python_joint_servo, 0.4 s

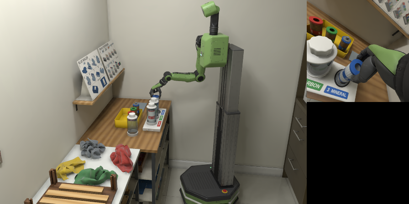R joints -7 18 106 -66 30, 449 -285 176, 0 0 -100, 92 -39 0, 48, tips 15 12 124, 24 76 126, 6 74 125, -10 42 56. Torso joints 939. Base. Camera 837 2260 1141, -13 -92 -37, -99 15 -1
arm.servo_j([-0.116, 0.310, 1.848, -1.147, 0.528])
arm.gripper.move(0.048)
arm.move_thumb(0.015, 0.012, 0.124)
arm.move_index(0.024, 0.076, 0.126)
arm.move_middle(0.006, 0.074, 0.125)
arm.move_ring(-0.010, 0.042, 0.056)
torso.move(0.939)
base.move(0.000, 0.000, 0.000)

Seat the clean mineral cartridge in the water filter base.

arm.servo_j([-0.116, 0.311, 1.834, -1.135, 0.529])
arm.gripper.move(0.033)
arm.move_thumb(0.017, 0.036, 0.120)
arm.move_index(0.023, 0.062, 0.123)
arm.move_middle(0.006, 0.063, 0.122)
